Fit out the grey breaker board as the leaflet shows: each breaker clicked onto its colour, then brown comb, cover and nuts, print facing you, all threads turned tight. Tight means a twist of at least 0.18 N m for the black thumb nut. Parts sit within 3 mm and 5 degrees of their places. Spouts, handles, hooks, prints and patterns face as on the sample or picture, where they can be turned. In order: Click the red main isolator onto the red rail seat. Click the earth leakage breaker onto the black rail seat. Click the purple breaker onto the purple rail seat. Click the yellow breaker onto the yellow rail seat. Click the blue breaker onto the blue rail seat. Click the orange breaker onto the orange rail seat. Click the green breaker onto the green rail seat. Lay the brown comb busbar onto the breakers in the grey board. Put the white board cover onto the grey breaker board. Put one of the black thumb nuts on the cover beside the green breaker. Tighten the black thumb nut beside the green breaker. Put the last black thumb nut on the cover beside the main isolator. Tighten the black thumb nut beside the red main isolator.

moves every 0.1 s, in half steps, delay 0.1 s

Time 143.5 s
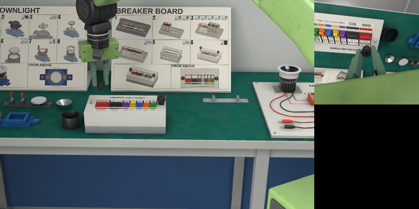C525 R457658610500600500408500462024e516515550

R483530495500486500500
R496522499
R499510499
R500502500501500501500
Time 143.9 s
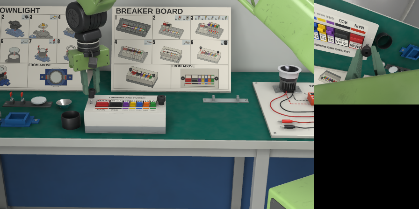C525 R452664608500600500414500449024e512520550

hold
hold
hold
R499502501
R499506501
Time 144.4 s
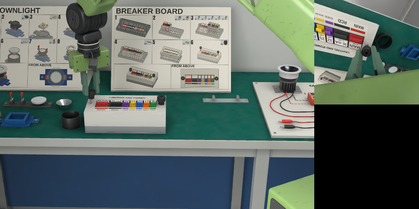C525 R452664608500600500414500449024e512520550

R499510501
R500514500
R500514500
R500514500500502500500
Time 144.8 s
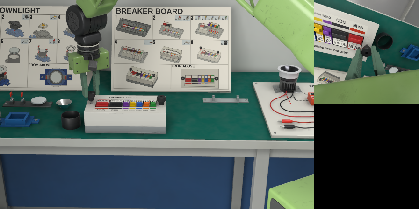C525 R452666608500600500414500449024e511521551

R500508500500520500500
R500502500500542500500
R499500501500562500500
R499500501500576500500
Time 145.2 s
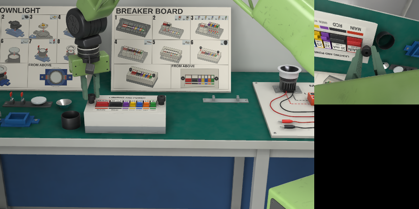C525 R452667608500600500407500463024e511522551

R500500503500582500500
R500500503500584500500
R500500503500584500500
R499500501500582500500
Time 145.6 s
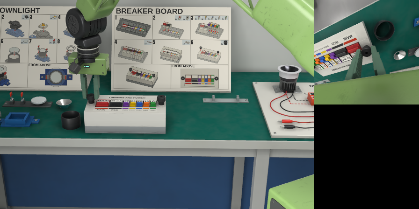C525 R452667608500600500402500520024e510522551

R499500501500582500500
R499500501500584500500
R500500503501584501500
R500500503501584501500
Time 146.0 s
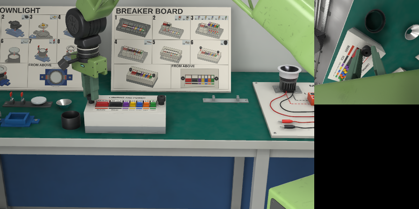C525 R452668608501600500432501573024e510523551

R500500503500584500500
R499500501500584500500
R499500501501582501500
R500500503500582500500
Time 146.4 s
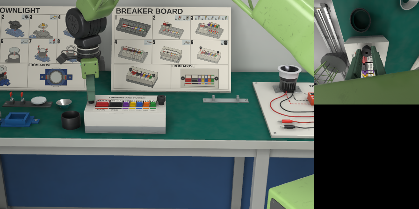C525 R452668608501600500487501599024e510523551

R500500503500584500500
R500500503501584501500
R499500501500584500500
R499500501500582500500
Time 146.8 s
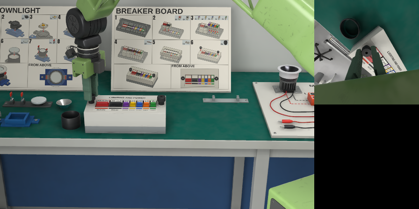C525 R452668608500600499547501588024e511523551

R500500503500582500500
R500500503500584500500
R500500503500584500500
R499500501500584500500
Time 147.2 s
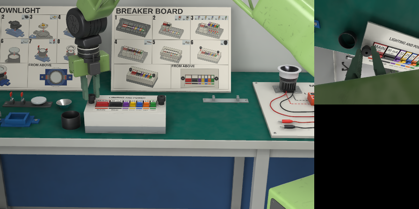C525 R452668608500600499590500545024e511523552

R499500501500582500500
R500500503500582500500
R500498503500584500500
R500498503500584500500
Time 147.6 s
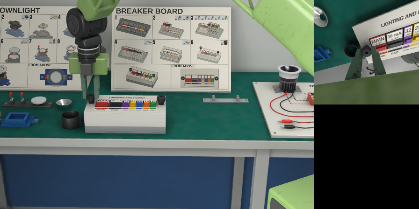C525 R452668608500600499599500485024e511523552

R499498501500582500500
R500498503500582500500
R500498503500584500500
R500498503500584500500
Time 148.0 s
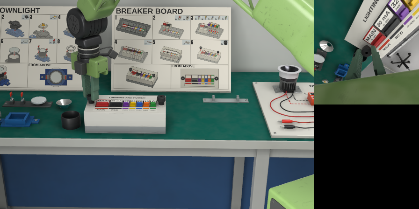C525 R452668608499600500572500430024e511522551

R499498501500584500500
R499498501500582500500
R500498503500582500500
R500498503500584500500
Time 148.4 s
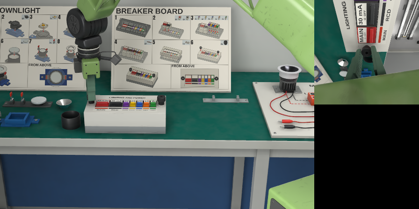C525 R452668608499600500518500402024e511522551

R500498503500584500500
R499498501500578500500
R499498501500548500500
R499498501500518500500
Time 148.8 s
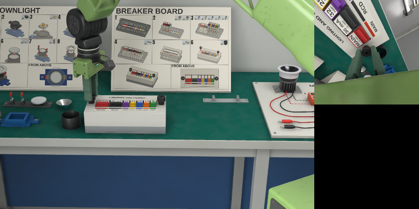C525 R452668608500600501458500409024e511522551

hold
hold
R500500500
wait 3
R500500500499478501510
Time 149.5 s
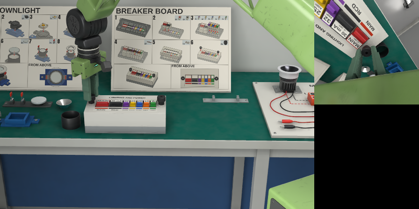C525 R452668608500600501451500413024e511522551

R499498501499456501509
R499498501500438500500
R500500500500424500500
R501500499500418500500
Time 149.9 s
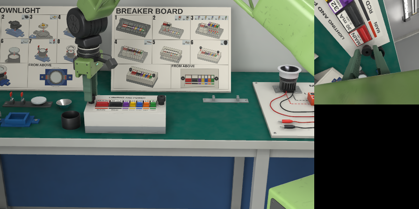C525 R452667608499600500485500401033e511522551

R501500501500418500500
R500500500500418500500
R500500500500416500500
R500500500500416500500
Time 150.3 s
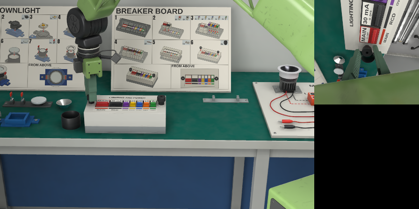C525 R452668608499600499545500411033e511522552

R500500500500418500500
R500502500500418500500
R500500500500418500500
R500498500500418500500
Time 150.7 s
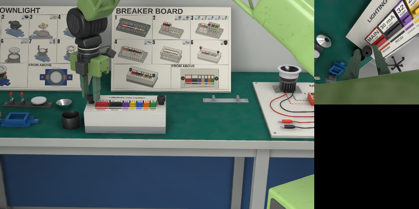C525 R452668608500600499589500454033e511523552

R500500500500416500500
R500500500500416500500
R500500500500418500500
R500500500501418501500
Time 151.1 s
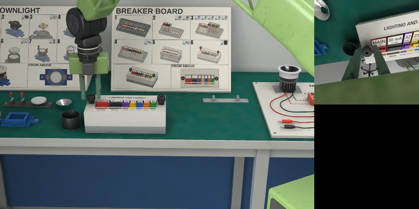C525 R452667608500600499599500514033e511523552

R500500500501418501500
R501500499500418500500
R500500500500418500500
R500500500500418500500
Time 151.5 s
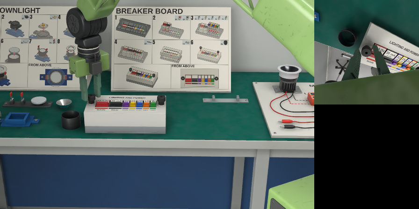C525 R452667608500600499573500568033e511523551

R500500500500416500500
R500500500500416500500
R500500500500418500500
R500500500500418500500
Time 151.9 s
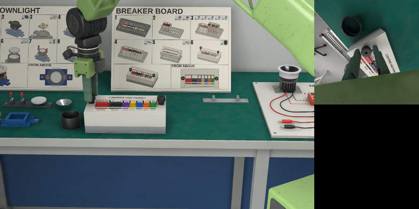C525 R452667608500600499519501598033e511523551

R500500500500418500500
R500500500500418500500
R500500500501418501500
R500500500501416501500
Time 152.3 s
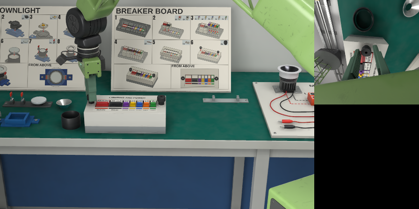C525 R452667608500600500459500591033e511523551

R500500500500416500500
R500500500500418500500
R500500500500418500500
R500500500500418500500
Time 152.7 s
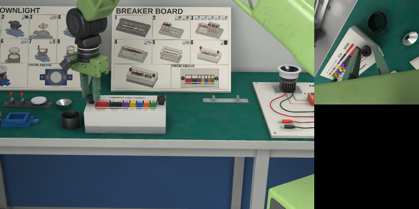C525 R452668608500600500414500550033e511522551

R500500500500418500500
R500500500500418500500
R500500500501418501500
R500500500501416501500
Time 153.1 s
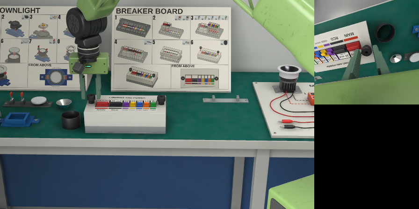C525 R452667608500600500400500491033e511522551

R500500500500422500500
R500500500500452500500
hold
R500500500500498500500
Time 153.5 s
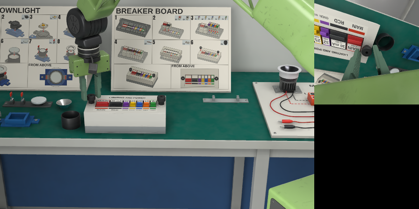C525 R452668608499600500414500449033e511522551

hold
R500500500500504500481
R500500500500520500500
R500500500500542500500
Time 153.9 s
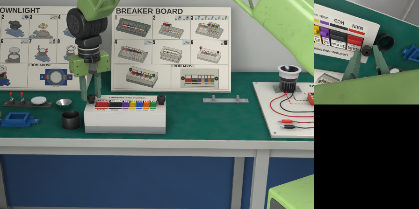C525 R452668608499600500413500451031e511522551

R500500500500562500500
R500500500500576500500
R500500500500582500500
R500500500500582500500
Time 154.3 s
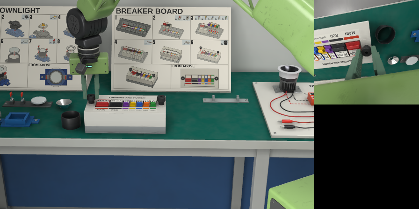C525 R452668608500600500400500497024e511522551

R500500500500582500500
R500500500499584499500
R500500500499584499500
R500500500500582500500
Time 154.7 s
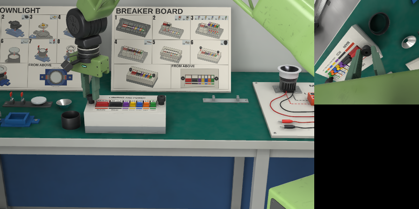C525 R452668608500600500417500556024e511522551

R500500500500582500500
R499500501499582499500
R499500501500582500500
R499498501500582500500
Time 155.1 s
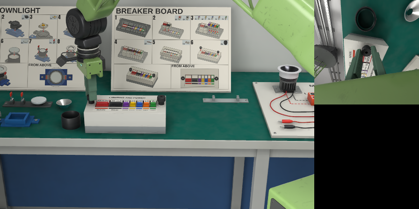C525 R452668608500600500465500594024e510523551

R499498501499584501500
R499498501500584500500
R499498501500582500500
R499498501499582501500
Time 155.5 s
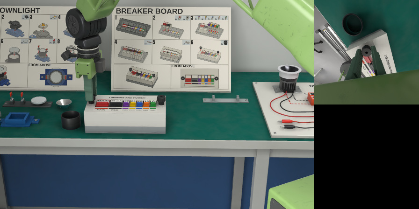C525 R452668608501600500526500597024e510523551

R499498501499582501500
R499498501500582500500
R499498501499584501500
R499498501499584501500
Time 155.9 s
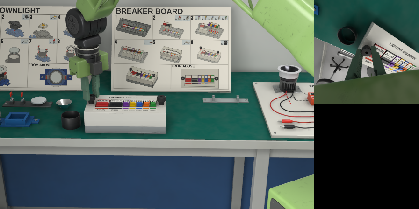C525 R452668608501600500577500564024e510523551

R499498501500582500500
R499498501500582500500
R499498501499582501500
R500498503500584500500
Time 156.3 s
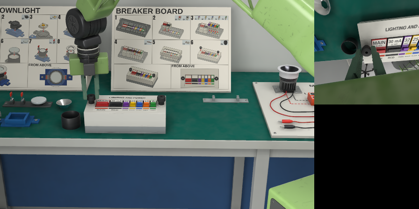C525 R452668608500600499600500508024e510523551

R500498503500584500500
R500498503500582500500
R500498503500582500500
R500498503500582500500
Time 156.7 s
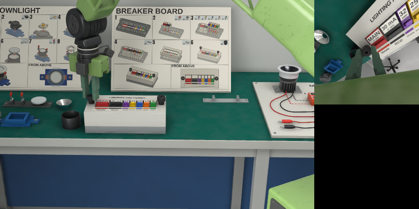C525 R452668608500600499586500448024e511523551

R500498503500582500500
R500498503500584500500
R500498503500584500500
R500498503500582500500
